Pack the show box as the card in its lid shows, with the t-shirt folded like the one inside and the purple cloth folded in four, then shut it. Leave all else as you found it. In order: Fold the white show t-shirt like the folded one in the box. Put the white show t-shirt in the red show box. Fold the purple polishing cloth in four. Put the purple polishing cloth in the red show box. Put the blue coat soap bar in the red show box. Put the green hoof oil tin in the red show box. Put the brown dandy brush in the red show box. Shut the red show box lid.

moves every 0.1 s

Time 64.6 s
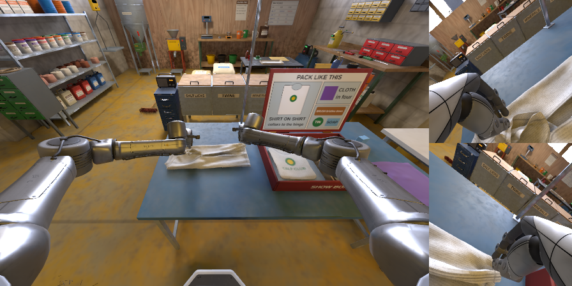C542 R543640418500600501500499600000t518546632i524557634m507557634r489561632e597574321 L465637402500600505500505400002t517459634i524441634m507440635r489439632e395570318 E500542

R500502507501500500500 L504507474
R500503507 L504510475
R500503505501500500500 L503510479499500500500m499500500
R501502503 L502507485
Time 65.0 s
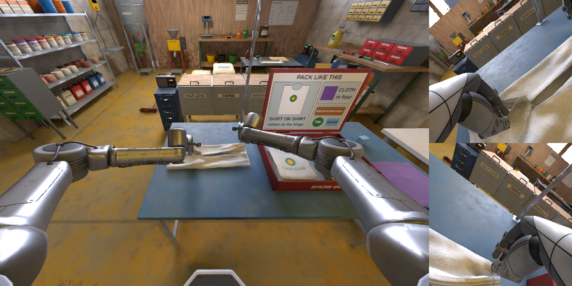C542 R543642421500600502500498600003t517541634i525560635m506560635r489561632e594575322 L467640391500600503500503400003t517459635i525440635m507440635r489439632e393573316 E500542

R500501501 L502504491499500500500
hold
hold
hold
hold
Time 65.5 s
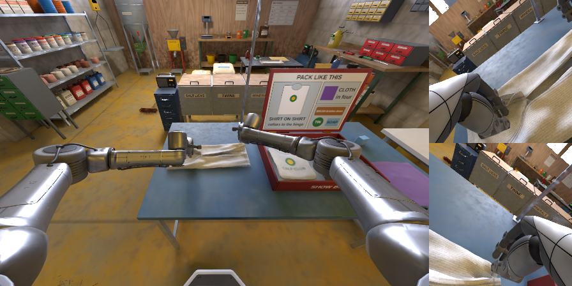C542 R543642422500600502500498600003t517541634i525560635m506560635r489561632e593576322 L467642389500600502500502400003t517459635i525440635m506440635r489439632e392574315 E500542

R499507498 L498507501
R498514498 L496514503e504506500
R499517498 L495517504e504506500
R500514498 L496513504
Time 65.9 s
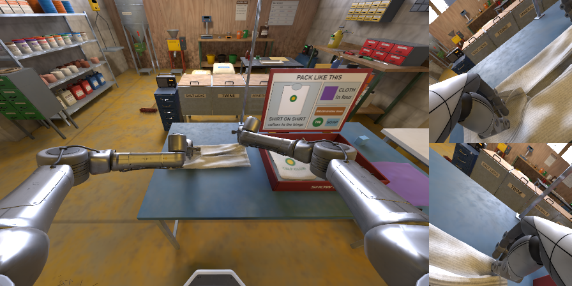C542 R543648422500600502500498600003t517541634i525560635m506560635r489561632e592578322 L466647391500600502500502400003t517459635i525440635m506440635r489439632e393576315 E500542

R500511498 L498511501
R500507499 L500507500
L500503499
L500500499
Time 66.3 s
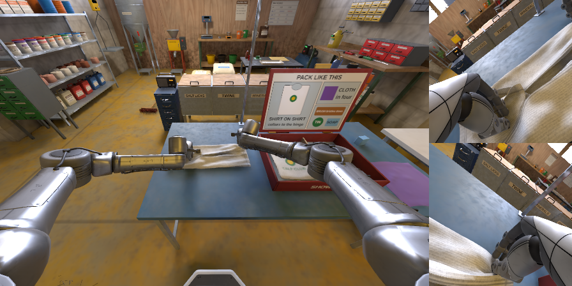C542 R542651422500600502500498600003t517541634i525561635m506560635r489561632e590581322 L465650391500600502500502400003t517459635i525440635m506440635r489439632e394578315 E500542

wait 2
Li500499500m500497500r500498500
Li499492500m500492499r500493499
Li498492500m500492499r500490501
Li498483503m500486504r501484504
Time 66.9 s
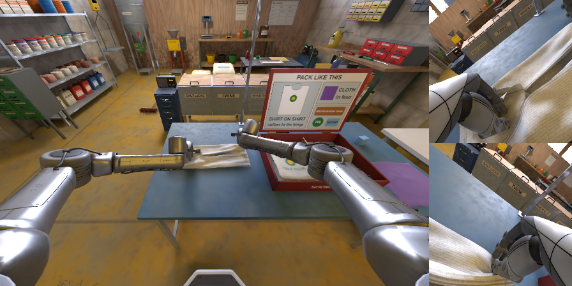C542 R542651422500600502500498600003t517541634i525561635m506560635r489561632e590581322 L465650391500600502500502400010t517459635i524434635m506433634r489432631e394578315 E500542

Li499484503m500484505r500484503
Li500483502m500484504r500484502
Li501483501m500483503r499483501
Li501483500m500483502r499483500
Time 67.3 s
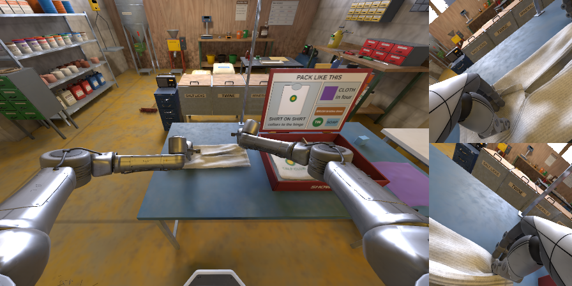C542 R542651422500600502500498600003t517541634i525561635m506560635r489561632e590581322 L465650391500600502500502400030t517459635i523412638m506414640r489411635e394578315 E500542

Li501483498m500483501r499483499
Li501483497m500483499r499483497
Li501483496m500485498r499483496
Li501484495m500486497r499485496
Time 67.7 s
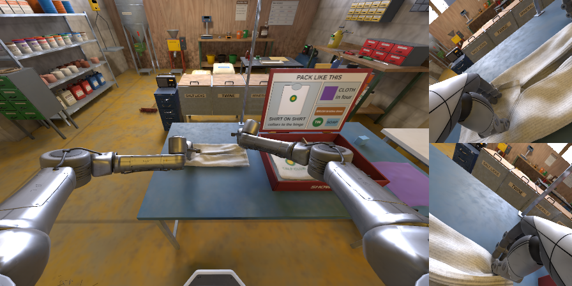C542 R542651422500600502500498600003t517541634i525561635m506560635r489561632e590581322 L465650391500600502500502400052t517459635i524389635m506394640r488388633e394578315 E500542

Li501490496m500486497r500486495
Li501491496m500487496r500491496
Rt498490500 Li501493497m500488496
Rt497480500 Lm500491496
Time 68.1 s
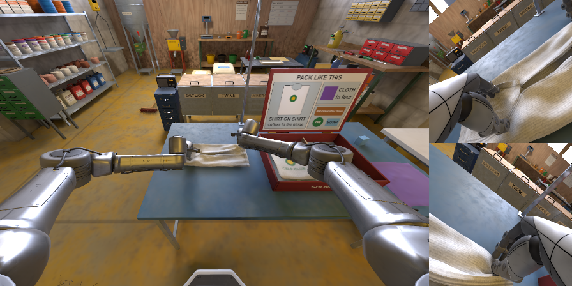C542 R542651422500600502500498600005t517539634i525561635m506560635r489561632e590581322 L465650391500600502500502400066t517459635i526378631m506377635r487375628e394578315 E500542

Rt495468501
Rt495470501 Lm500498499
Rt497479500
Rt498484499
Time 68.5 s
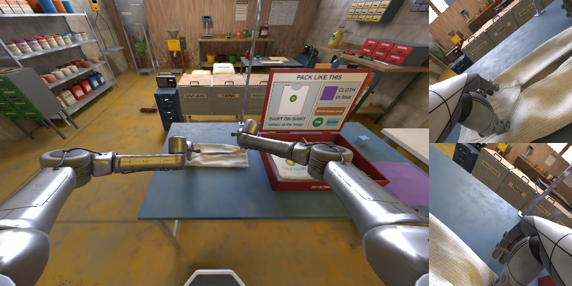C542 R542651422500600502500498600040t511504636i525561635m506560635r489561632e590581322 L465650391500600502500502400070t517459635i526375629m506372633r487374627e394578315 E500542

Rt498485498
Rt498486497
Rt499491497
hold
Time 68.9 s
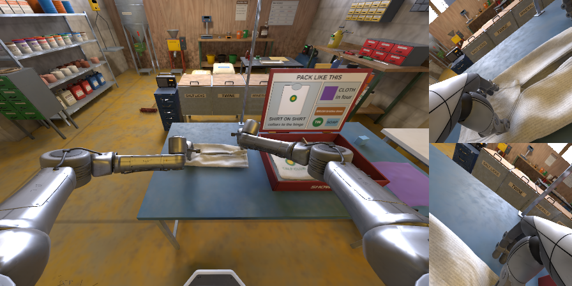C542 R542651422500600502500498600055t509489632i525561635m506560635r489561632e590581322 L465650391500600502500502400070t517459635i526375629m506372633r487374627e394578315 E500542

hold
hold
hold
hold
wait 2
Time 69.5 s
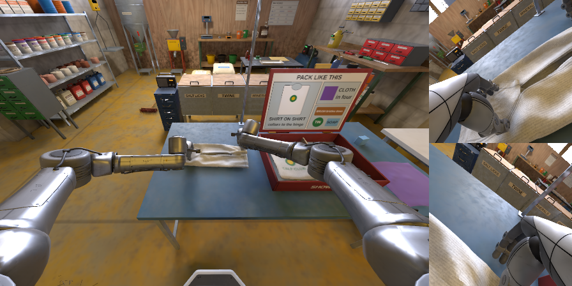C542 R542651422500600502500498600058t508486631i525561635m506560635r489561632e590581322 L465650391500600502500502400070t517459635i526375629m506372633r487374627e394578315 E500542

R500487499 L500491499
R500475498 L499483500
R498466493e510482503 L498476501500502500500
R494465485e513482501 L496476501499505500500
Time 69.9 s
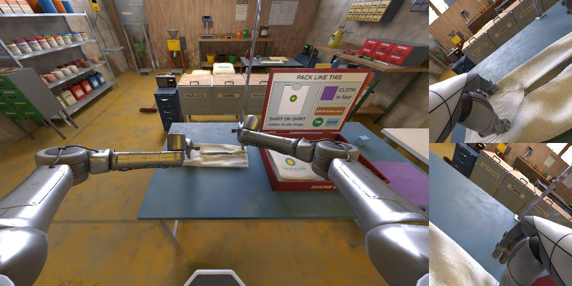C542 R542643421500600502500498600058t508486631i525561635m506560635r489561632e594576322 L465645391500600502499502400070t517459635i526375629m506372633r487374627e392575315 E500542

R492466474e519484497 L493475502500508500500
R489470462499500500500 L489476502500511500500
R489476455498500500500 L486478502499512500500
R489479453 L482478503499512500500
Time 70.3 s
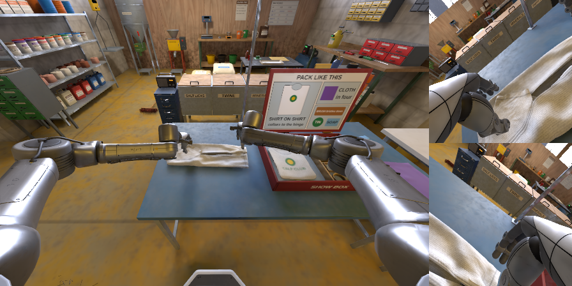C542 R538632410500600502500498600058t508486631i525561635m506560635r489561632e603571319 L462636392500600502487502401070t517459635i526375629m506372633r487374627e386566314 E500542

R492484453 L478481503500512500500
R493487454e517495491 L475482504500512500500
R495489454e516496491 L472485504499512500500
R496491455e514499491 L470487504499511500500
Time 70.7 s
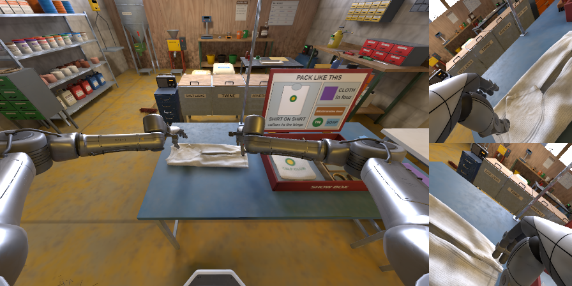C542 R535625389500600502500498600058t508486631i525561635m506560635r489561632e612570315 L451628395500600501467501405070t517459635i526375629m506372633r487374627e379557310 E500542

R497495461e511502492 L473491503500509500500
R498498470e507501495 L479493503500507500500
R499499483 L488496501
hold
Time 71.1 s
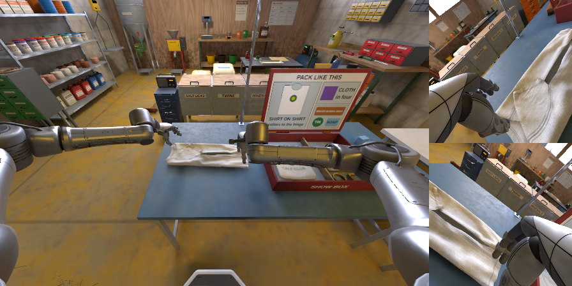C542 R534623377500600502500498600058t508486631i525561635m506560635r489561632e616570312 L442625396500600501458501409070t517459635i526375629m506372633r487374627e375551307 E500542

hold
hold
hold
hold
B500502499
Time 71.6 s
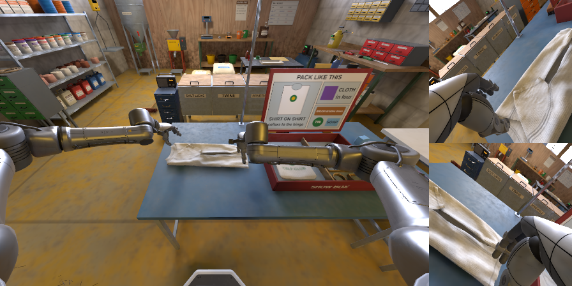C542 R534623376500600501500499600058t508486631i525561635m506560635r489561632e616570312 L442625396500600500458500409070t517459635i526375629m506372633r487374627e375551307 E500542

B499507495
B497515488
L499499499 B496523481
B495532476
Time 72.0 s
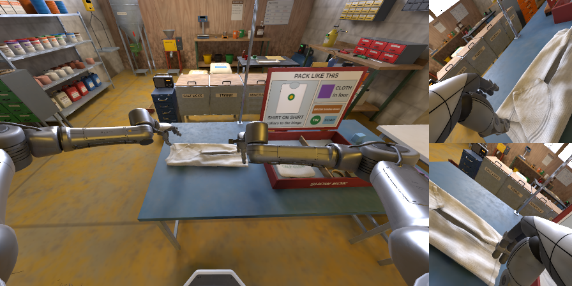C542 R533623376500600501500499600058t508486631i525561635m506560635r489561632e615570312 L441625396500600500458500409070t517459635i526375629m506372633r487374627e374551307 E500542

B494539471
B494546465
B493552460
B492558456
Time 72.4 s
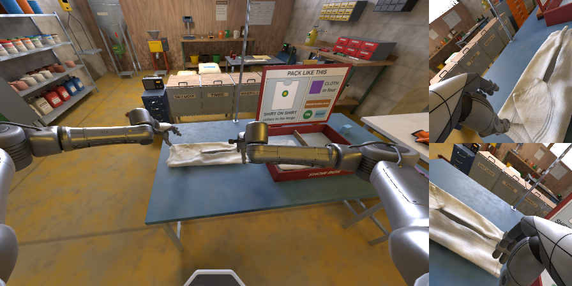C542 R534623376500600501500499600058t508486631i525561635m506560635r489561632e615570312 L441625396500600500458500409070t517459635i526375629m506372633r487374627e375551307 E500542

B492562452
B492566449
B492570446
B491572445
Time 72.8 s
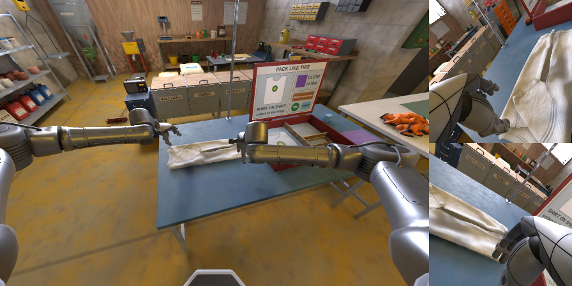C542 R534623376500600501500499600058t508486631i525561635m506560635r489561632e615570312 L441625396500600500458500409070t517459635i526375629m506372633r487374627e375551308 E500542

B491573444
B491573443
B491573444
B491572445
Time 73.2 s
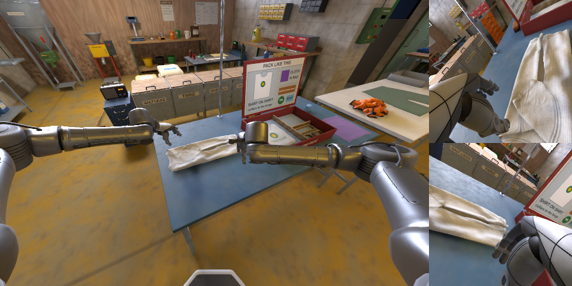C542 R534623376500600501500499600058t508486631i525561635m506560635r489561632e614570309 L442625396500600500458500409070t517459635i526375629m506372633r487374627e374551310 E500542

B492569447
B492565449
B492561453
B492556457
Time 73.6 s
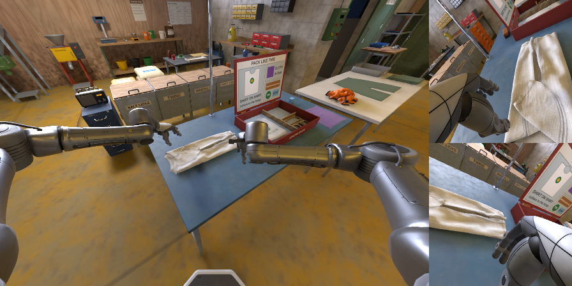C542 R534623376500600501500499600058t508486631i525561635m506560635r489561632e616570312 L442626396500600500458500409070t517459635i526375629m506372633r487374627e376551308 E500542

B493550462
B494544466
B495537471
B496529477
